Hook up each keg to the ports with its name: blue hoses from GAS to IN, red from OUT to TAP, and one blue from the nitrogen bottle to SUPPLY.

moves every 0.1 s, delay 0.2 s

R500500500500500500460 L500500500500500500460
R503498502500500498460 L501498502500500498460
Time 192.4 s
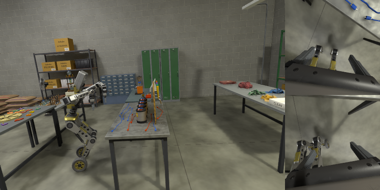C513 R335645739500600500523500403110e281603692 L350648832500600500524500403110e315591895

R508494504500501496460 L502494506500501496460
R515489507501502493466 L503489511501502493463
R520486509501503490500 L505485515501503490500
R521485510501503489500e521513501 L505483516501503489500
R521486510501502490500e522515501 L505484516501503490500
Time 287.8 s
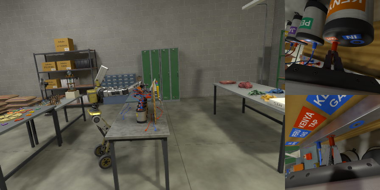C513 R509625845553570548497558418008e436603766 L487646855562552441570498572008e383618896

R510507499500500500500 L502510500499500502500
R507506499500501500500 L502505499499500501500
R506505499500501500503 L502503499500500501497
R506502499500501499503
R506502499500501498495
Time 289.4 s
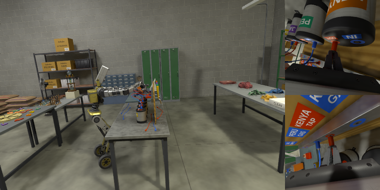C513 R509627846551572548497558418005e436603766 L488646855562550439570500572005e383619899

R509501496499502497500
R512501494499503496500
R516501493 L501501500
R518501492500503497500
R519501492500504496500
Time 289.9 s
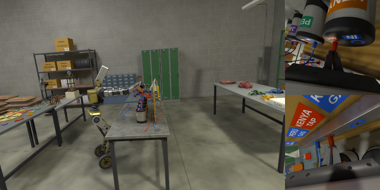C513 R510627846552571547497557418005e436603766 L488646855562550439570500572005e383619898

R519501492
R521501491
R522501490500504495500
R523500489
hold
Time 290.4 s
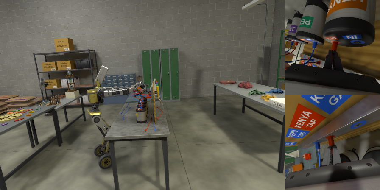C513 R510627846552571547498557418005e436603767 L488646855562550439570500572005e383619898

hold
hold
R515500492501504497500
R508500495501502499500
R505500497500501500500
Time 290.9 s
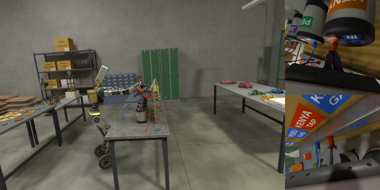C513 R510627846552571547498557418005e436603767 L488646855562550439570500572005e383619898

R502499498500501500500
hold
R502499498
R500499498
R499499499500500500500
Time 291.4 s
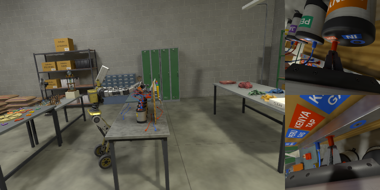C513 R510627846551571548497557418005e436603766 L488646855562550439570500571005e383619899

R498499499
hold
R500499499
R501499499
hold
hold
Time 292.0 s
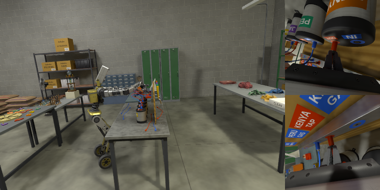C513 R510627846552571548497557418005e436603766 L488646855562550439570500571005e383619899

R500499499500500499531 L500501499500500500531
hold
hold
hold
R499497500 L498498503
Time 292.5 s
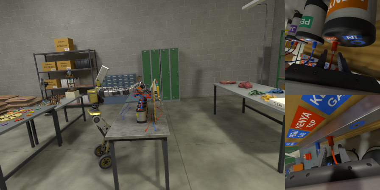C513 R510627845552571548497557418036e436603765 L488647855562550439570500571036e383619899

R497492499 L494497506
R495484498 L489495512
R493477497 L484493516
R490469495 L479490519
R488463494 L474485520
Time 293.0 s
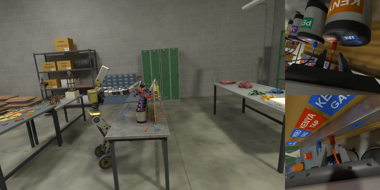C513 R509623845552571548497557418036e436602765 L486645858562550439570500572036e381620905

R483460491500501501500 L468479521501501501500
R475461488500502501500 L464476520503502502500
R465470484499504501500 L462474519506503502500
R458485480497508503500 L461474519510505503500
R454497478496512505500 L462479520513507505500
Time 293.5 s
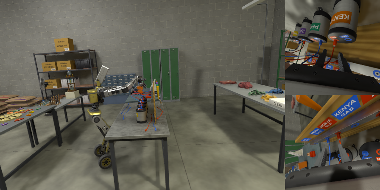C513 R500603841552571547496557418036e434594760 L470636869561552440570499571036e369616925

R453502477496515505500 L464485522515507506500
R453503477495516506500 L466492525516507506500
R453504477495517507500e492489489 L467498528516508506500
R453505478495517506500 L468504531515508506500
R452506479495517506500 L470509532515508506500
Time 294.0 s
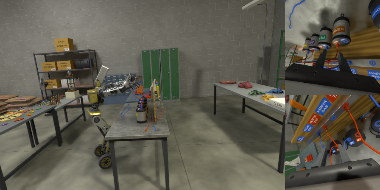C513 R475600828556578529473551418036e429590750 L449626880550570449578490562036e357603937

R452509482495517507500e493483497 L472514532516507506500
R452514485495517507500e490475499 L474517533516507506500
R451519488495517507500e490473503 L475519534516507506500
R452523493495517507500e491472509 L476521534516507506500
R455528497495517507500e491470515 L477521533515507505500
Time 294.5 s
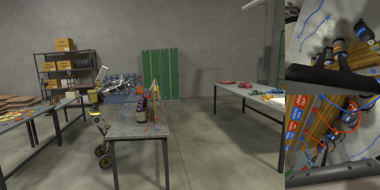C513 R449604817552585505443539428036e425581746 L433632898535588466587483546036e348599943

R458532501495517507500e492469523 L478521533515507505500
R461534505495518506500e500477531 L478521534516507506500
R464536508495518506500e507488539 L478521534516507506500
R466538510495517507500e510496542 L478521534515507506500
R467539511496517507500e510500544 L478520534515507505500
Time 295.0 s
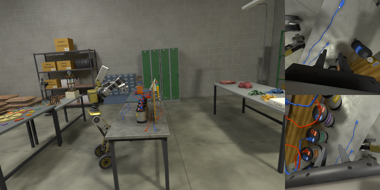C513 R423622816539590478416524451036e422565761 L418645918520598493595482526036e339599947

R467539512496517506500 L478520534516507505500
R468538512495517506500 L479522534516507506500
R469539512496517506500 L483524534515507506500
R471541512496517506500 L488525533515507505500
R476544511496516506500e510532535 L495528532516506505500
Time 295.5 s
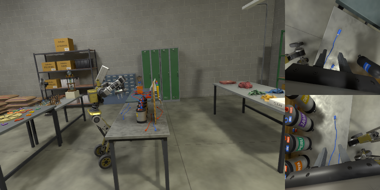C513 R406641821520590461404511476036e426567782 L407655935511598517599487510036e332600949

R483547511496515505500 L504532530516506505500e514506496
R493547509497512504500 L514532524514506505500
R503545505499508503500 L522530518511505503500
R511539502500505502500 L525527511507503502500
R517531500 L524522505503502501500
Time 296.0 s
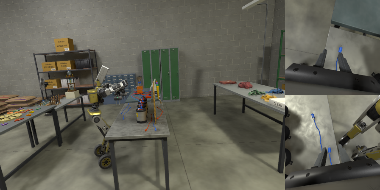C513 R395666826499587451400501504036e430584800 L406672952505590543600497495036e336604948

R517522499 L520516502501501500500
R514515499 L516511500
R509509499 L510506499
L505502499
R501500500 L501500500
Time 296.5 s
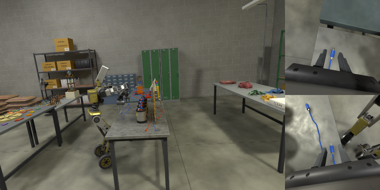C513 R403682827495587451400499509036e433594800 L417683955504587549600500492036e349610943

hold
hold
R501507500500501500500 L499507501501501500500
R501515500499502500500 L499514502
R501519499499502500500 L499518501
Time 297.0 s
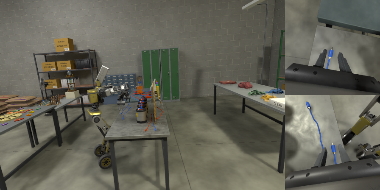C513 R404683827495587451400499509036e433595800 L419684955505587549600499491036e350611942

R500519499500502499500 L500518501500501500500
R500517500 L500516501
R500514500 L500513500
R500510500 L500510500
R500507500 L500507500
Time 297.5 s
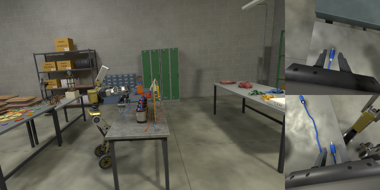C513 R404693826494587450401500512036e433602802 L418693956505587550599500490036e351616941

R500504500 L500503500
hold
hold
R500499500500500500464 L500500500500500500464
hold
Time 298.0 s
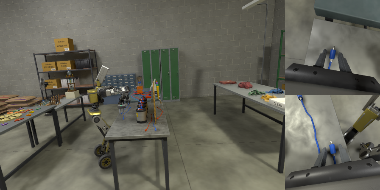C513 R404695826494587450401500512036e433603803 L418695956505587550599500490036e351617940

R500500500
hold
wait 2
R500493500 L500493500
R500484500 L500486499
R501476500 L501478496
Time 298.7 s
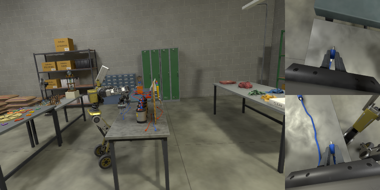C513 R404695826494587450401500512015e433603803 L418695956505587550599500490015e351617940

R502469500 L501474491
R502461500500499500500e498472491 L502468484498499499500
R503455500500497500500 L503466478496497498500
R504450500500493499500 L503467474491495497500
R506449499501488498500 L504470471487493495500
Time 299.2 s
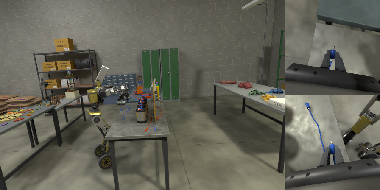C513 R405678826495587451401501510015e433590797 L419681951506587548600498491015e350609942

R507451500502485497500 L504474472486492494500
R507454500502483497500 L504478474486492493500
R507455500502482497500 L505480474486492493500
R508455501503482497500e488472485 L505480473485491494500
R508455501503482497500 L506480473485491494500
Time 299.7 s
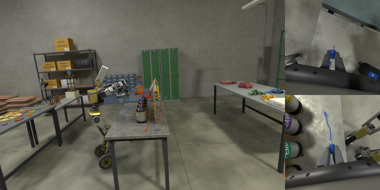C513 R408653826510588454401505488015e430576791 L421667937510595530599488505015e348605943

R509456501502482496500 L508481473486492493500
R513457501502482496500e485478480 L510482472486492493500
R517458501502482497500e483477476 L512483472485492494500
R523460501503482497500e483481473 L513484471485492493500
R530465500503482496500e486487472 L515486471486492493500
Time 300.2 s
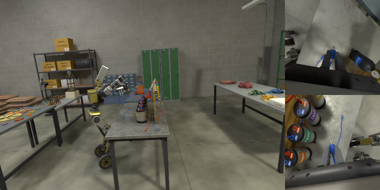C513 R413628827530589466412512455015e423562781 L426656922520598506594479525015e347604944

R536472500503482496500e494499472 L517487472486492493500
R541479500503482497500e501508474 L519488472486492494500
R544487499502482497500 L521490473486492494500
R546493499502482496500 L522492473485492493500
R546497500503482496500 L523494474485492493500
